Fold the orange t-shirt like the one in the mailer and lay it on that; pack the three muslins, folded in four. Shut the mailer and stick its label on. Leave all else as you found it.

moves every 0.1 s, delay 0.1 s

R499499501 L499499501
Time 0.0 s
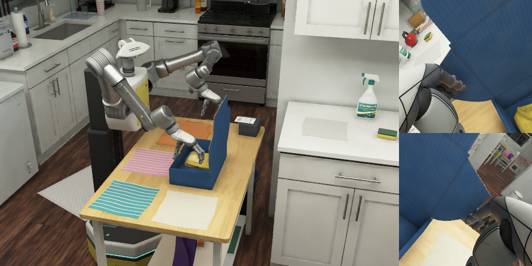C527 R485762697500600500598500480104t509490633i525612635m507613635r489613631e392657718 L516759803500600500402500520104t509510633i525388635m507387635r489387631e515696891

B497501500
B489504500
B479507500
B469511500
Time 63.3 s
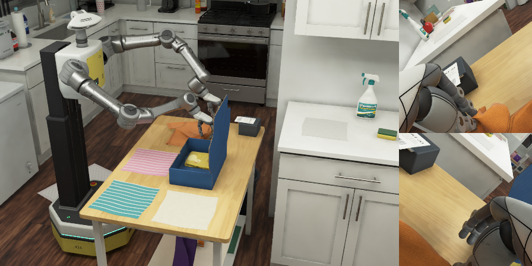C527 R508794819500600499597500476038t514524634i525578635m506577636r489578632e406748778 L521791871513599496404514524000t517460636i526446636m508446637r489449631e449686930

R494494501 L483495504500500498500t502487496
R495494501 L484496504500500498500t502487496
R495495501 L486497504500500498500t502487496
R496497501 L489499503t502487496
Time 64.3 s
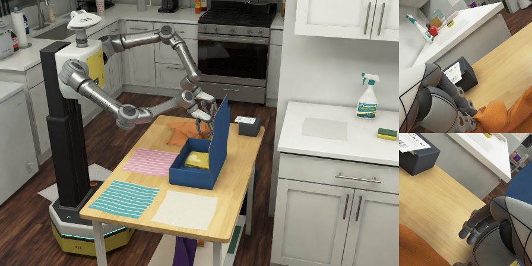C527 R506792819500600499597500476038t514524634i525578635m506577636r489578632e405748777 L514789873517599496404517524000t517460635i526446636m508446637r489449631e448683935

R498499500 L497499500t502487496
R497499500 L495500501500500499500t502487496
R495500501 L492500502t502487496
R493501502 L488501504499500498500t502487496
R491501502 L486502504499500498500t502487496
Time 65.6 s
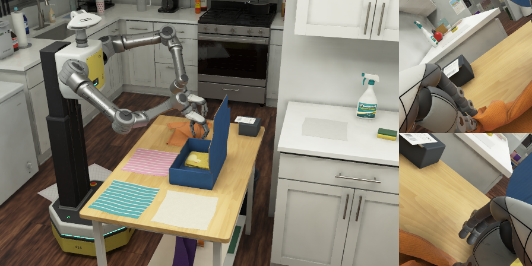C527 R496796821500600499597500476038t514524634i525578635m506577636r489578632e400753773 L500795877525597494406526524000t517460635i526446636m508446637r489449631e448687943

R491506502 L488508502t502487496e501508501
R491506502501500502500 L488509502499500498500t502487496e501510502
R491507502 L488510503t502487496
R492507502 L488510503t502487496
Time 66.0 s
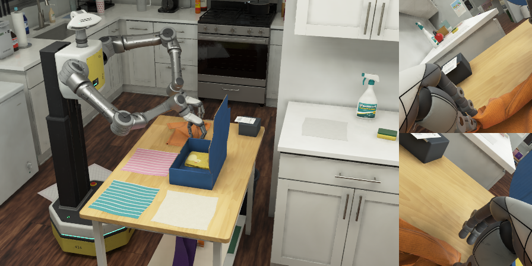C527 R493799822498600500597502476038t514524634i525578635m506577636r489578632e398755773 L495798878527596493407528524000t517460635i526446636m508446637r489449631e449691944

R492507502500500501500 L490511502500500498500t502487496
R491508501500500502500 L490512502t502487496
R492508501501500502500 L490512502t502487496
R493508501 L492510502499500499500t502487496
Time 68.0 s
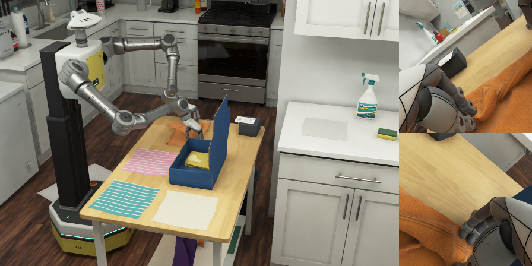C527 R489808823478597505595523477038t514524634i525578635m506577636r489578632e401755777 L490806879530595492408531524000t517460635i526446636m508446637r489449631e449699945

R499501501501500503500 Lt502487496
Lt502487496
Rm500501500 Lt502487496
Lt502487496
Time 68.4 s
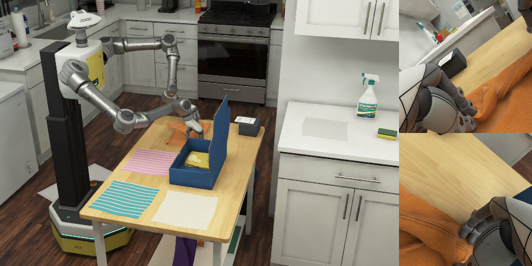C527 R488808824475597506594526477038t514524634i525578635m506577635r489578632e402754778 L490806879530595492408531524000t517460635i526446636m508446637r489449631e449699945

Rt499496500 Lt502487496
Rt497480500 Lt502487496
Rt497480502 Lt502487496
Rt497482501 Lt502487496
Rt498484498 Lt502487496
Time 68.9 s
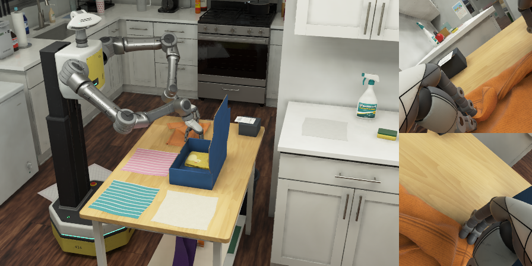C527 R488808824475597506594525477055t511506636i525577635m506577635r489578632e401754777 L490806879530595492408531524000t517460635i526446636m508446637r489449631e449699945

Rt497481495 Lt502487496
Lt502487496
Lt502487496
Lt502487496
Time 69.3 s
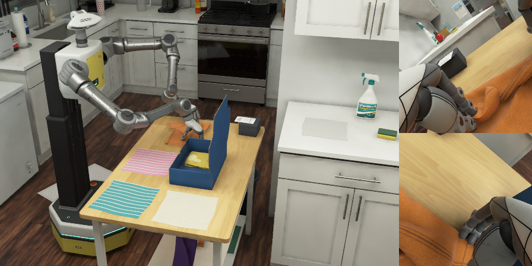C527 R488809824475597506594526477074t508488632i525577635m506577635r489578632e401754777 L490806879530595492408531524000t517460635i526446636m508446637r489449631e449699945

Rt500499500 Lt502487496
Lt502487496
Lt502487496
Lt502487496
Rt501505502m500499500r500499500 Lt502487496
R499497500t502511502i500496500m500496500r500495500 Lt502487496
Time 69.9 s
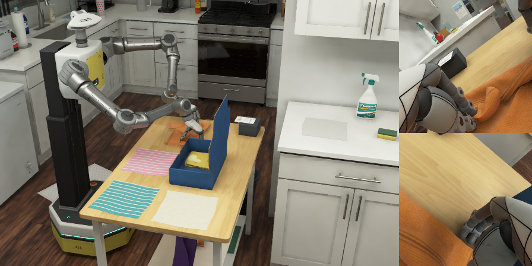C527 R488809824475597506594526477075t508487632i525578635m506578635r489578632e402754777 L490806879530595492408531524000t517460635i526446636m508446637r489449631e449699945

R499494500500500499500t502514502i500493500m500495500r500494500 Lt502487496
R499490499499500498500t502513501i500495500m500495500r500494500 Lt502487496
R500488499499500497500t502511500i500495500m500495500r500494500 Lt502487496
R500486499499500496500t502510500i500496500m500495500 Lt502487496
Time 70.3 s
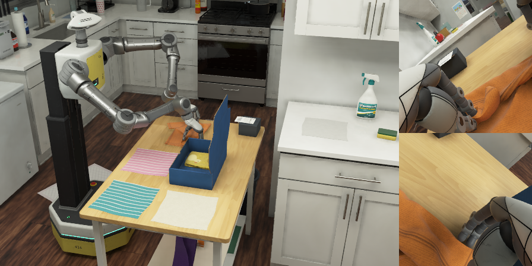C527 R489805823478597505594523476051t511504634i525571635m506571635r489571632e401754776 L490806879530595492408531524000t517460635i526446636m508446637r489449631e449699945

R501486499499500496500t502510500 Lt502487496
R502486499499501496500t502510500 Lt502487496
R502487499499501496500t502511500 Lt502487496
R503489498499500496500t502511500 Lt502487496
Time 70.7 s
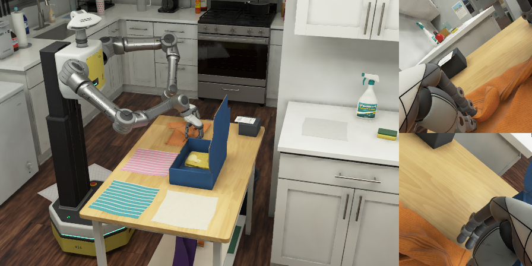C527 R490800823484599504595517475035t513517634i525568635m506568635r489568632e401753775 L490806879530595492408531524000t517460635i526446636m508446637r489449631e449699945

R503490498499500496500t502511500 Lt502487496
R504490498499500496500t502511500 Lt502487496
R505491498499500496500t501506500 Lt502487496
R507492498499500496500t501505500 Lt502487496
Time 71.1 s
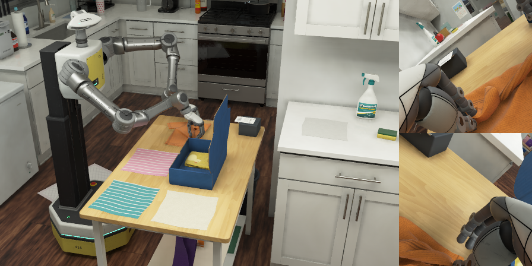C527 R493796822489599502596511475022t515530634i525568635m506568635r489568632e401752774 L490806879530595492408531524000t517460635i526446636m508446637r489449631e449699945

R509493498499500496500t501508498i499496499m500497499r500498500 Lt502487496
R510493498499500496500t500501500i499500500m500500499 Lt502487496
R510494497499500496500t500501500i500501500m500501500r500501500 Lt502487496
R511495497500500496500t500507498i500496499m500498499r500498500 Lt502487496
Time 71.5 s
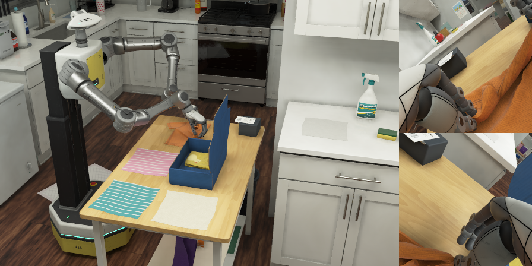C527 R498793821495600501597505475018t516533634i524567635m506567635r489567632e402751775 L490806879530595492408531524000t517460635i526446636m508446637r489449631e449699945

R511495497500500496500t501517495i499490497m500494499r500495500 Lt502487496
R510496498499500497500t499497501i500502501m500501501r500498500e505494503 Lt502487496
R508497498499500498500t498492503i501506502r500503500 Lt502487496
R504498498m500504501 Lt502487496
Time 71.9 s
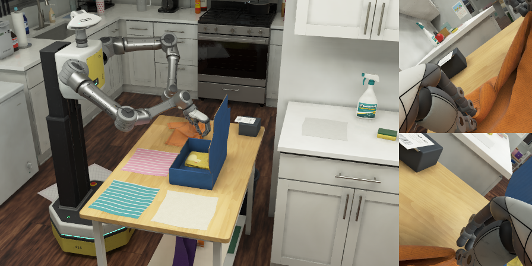C527 R502792820499600500597501475014t516536634i524566635m506567635r489565632e404749775 L490806879530595492408531524000t517460635i526446636m508446637r489449631e449699945

R500499499500500499500 Lt502487496
R499499500 Lt502487496
Lt502487496
Lt502487496
R497500500 Lt502487496
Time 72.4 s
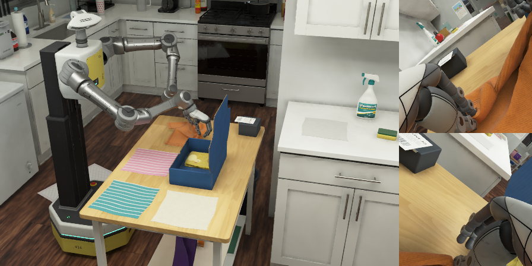C527 R503792820499600500597501475019t516533635i525568636m506568635r489568632e404749776 L490806879530595492408531524000t517460635i526446636m508446637r489449631e449699945

R495501501500500501500 Lt502487496
R492502502501500502500 Lt502487496
R490504503501500503500 Lt502487496
R488506503501500504500 Lt502487496
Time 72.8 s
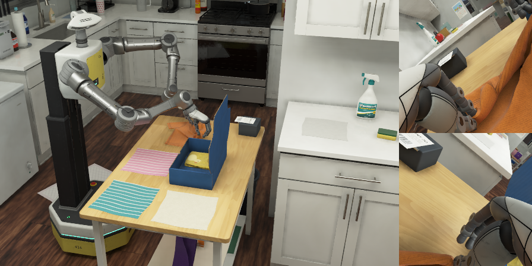C527 R501793820498600501597503475019t516533635i525568636m506568635r489568632e403750775 L490806879530595492408531524000t517460635i526446636m508446637r489449631e449699945

R488506503501500504500 Lt502487496
R489506503501500504500 Lt502487496
R489507503501500505500 Lt502487496
R489508503501500506500 Lt502487496
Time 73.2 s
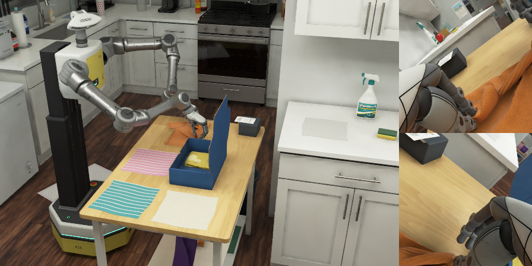C527 R496797821492600502597509475019t516533635i525568636m506568635r489568632e402751775 L490806879530595492408531524000t517460635i526446636m508446637r489449631e449699945

R490509503502500506500 Lt502487496
R490510503502500506500 Lt502487496
R490510503501500506500 Lt502487496
R491509503501500506500 Lt502487496
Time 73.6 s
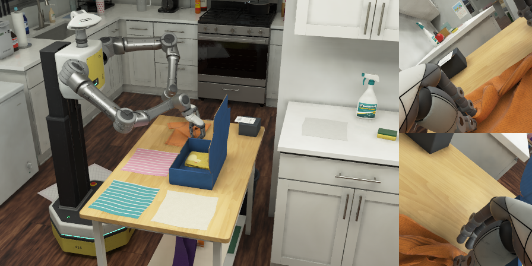C527 R491801823483598505595518476019t516533635i525568636m506568635r489568632e402753776 L490806879530595492408531524000t517460635i526446636m508446637r489449631e449699945

R492509503501500505500 Lt502487496
R494508502501500504500 Lt502487496
R495506501501500503500 Lt502487496
R497503501501500502500 Lt502487496
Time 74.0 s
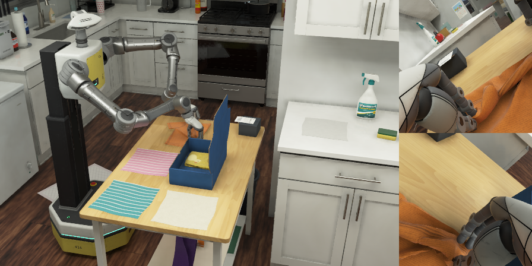C527 R489805824476597506594525476019t516533635i525568636m506568635r489568632e402754777 L490806879530595492408531524000t517460635i526446636m508446637r489449631e449699945

Lt502487496
Lt502487496
Lt502487496
Lt502487496
R499500499 Lt502487496
R499502499 Lt502487496
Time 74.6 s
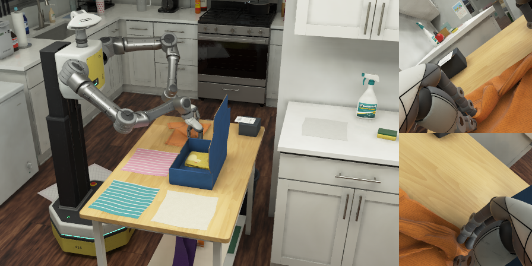C527 R488806824475597507594526476019t516533635i525568636m506568635r489568632e402754777 L490806879530595492408531524000t517460635i526446636m508446637r489449631e449699945

R499504500 Lt502487496
R499505501 Lt502487496
R499505500 Lt502487496
R498506500 Lt502487496
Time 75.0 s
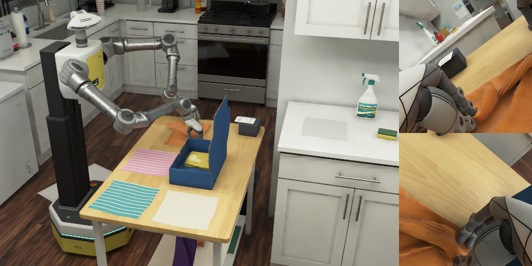C527 R488808824475597507593526476019t516533635i525568636m506568635r489568632e401755778 L490806879530595492408531524000t517460635i526446636m508446637r489449631e449699945

R498505500 Lt502487496
R499504500 Lt502487496
R498504500 Lt502487496
R498504500 Lt502487496
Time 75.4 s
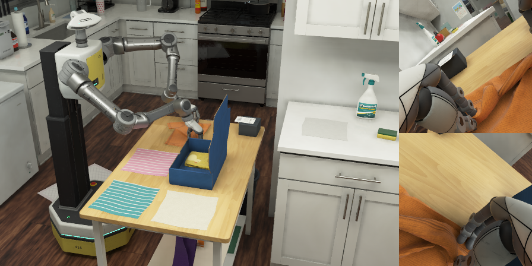C527 R489809824475597506594526476017t516533635i525566635m506567635r489568632e401755778 L490806879530595492408531524000t517460635i526446636m508446637r489449631e449699945

Rr500501500 Lt502487496
Rm500502501 Lt502487496
Rt500497500i500503501 Lt502487496
Rt497482499 Lt502487496
Rt496474499 Lt502487496
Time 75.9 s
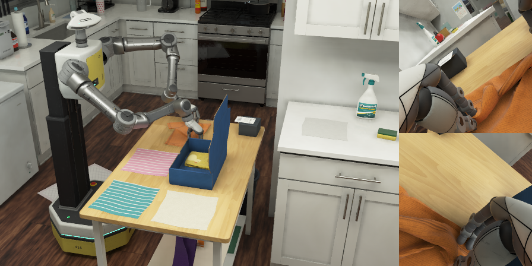C527 R489809824476597506594525476022t515527635i525566635m506566634r489568632e401755778 L490806879530595492408531524000t517460635i526446636m508446637r489449631e449699945

Rt496478499 Lt502487496
Lt502487496
Lt502487496
Lt502487496
Lt502487496
Lt502487496
Lt502487496
Lt502487496
Lt502487496
Lt502487496
Rt501504500 Lt502487496
Rt498488500 Lt502487496
Rt498489502 Lt502487496
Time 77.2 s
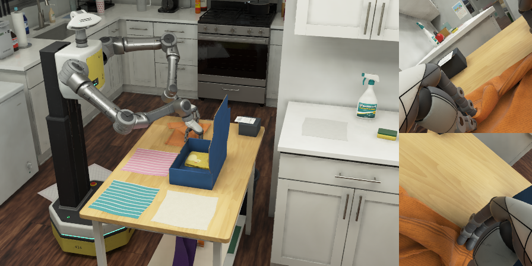C527 R489809824476597506594525476039t512510634i524565635m506566634r489568632e401755778 L490806879530595492408531524000t517460635i526446636m508446637r489449631e449699945

R497503500t498488501 Lt502487496
Rt498484498 Lt502487496
Rt497481496 Lt502487496
Lt502487496
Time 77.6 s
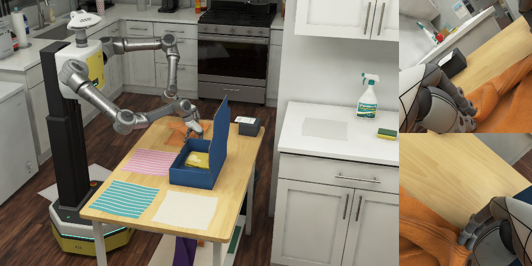C527 R489810824475597506594525476045t510502636i524563634m506564634r489568631e401755778 L490806879530595492408531524000t517460635i526446636m508446637r489449631e449699945

Lt502487496
Lt502487496
Lt502487496
Lt502487496
Lt502487496
Lt502487496
Rt499492498i501511501m500510502r500506500 Lt502487496
Rt500498499 Lt502487496
